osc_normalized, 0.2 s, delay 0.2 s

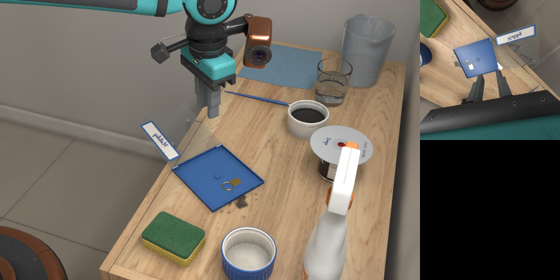R 650 -131 146, 0 1 -100, -16 99 1, 27. Camera 365 -780 669, 31 69 -65, 91 -41 -1

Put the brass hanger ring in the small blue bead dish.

[0.011, -0.127, -0.213, -0.008, 0.003, 0.026, 0.51]
